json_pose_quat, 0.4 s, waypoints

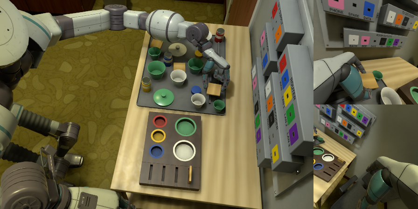R 576 -395 321, 0 0 -100, 100 0 0, 119, tips 21 -14 152, 30 130 154, 6 130 155. L 894 236 69, -4 -66 -75, -99 12 -6, 34, tips 21 -20 153, 21 -95 155, 9 -55 79. Base. Camera 727 -524 1060, -7 54 -84, 99 12 -1
{"right": {"position": [0.576, -0.395, 0.321], "rotation": [0.000, 0.707, 0.707, 0.000], "gripper": 0.119, "thumb": [0.021, -0.014, 0.152], "index": [0.030, 0.130, 0.154], "middle": [0.006, 0.130, 0.155]}, "left": {"position": [0.894, 0.236, 0.069], "rotation": [0.244, 0.612, -0.709, 0.252], "gripper": 0.034, "thumb": [0.021, -0.020, 0.153], "index": [0.021, -0.095, 0.155], "middle": [0.009, -0.055, 0.079]}, "base": [0.000, 0.000, 0.000]}

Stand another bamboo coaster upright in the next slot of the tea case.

{"left": {"position": [0.872, 0.164, 0.093], "rotation": [0.179, 0.528, -0.804, 0.206], "gripper": 0.020, "thumb": [0.022, -0.040, 0.150], "index": [0.024, -0.075, 0.152], "middle": [0.009, -0.056, 0.079]}}
